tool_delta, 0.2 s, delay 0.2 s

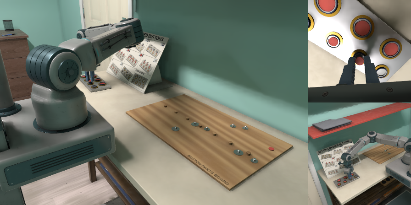R -333 444 1227, 0 100 0, 95 0 -30, 16. Base. Camera 484, 1 43 90, 100 -2 0

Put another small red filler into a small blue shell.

R500500508500500500497 B500500500
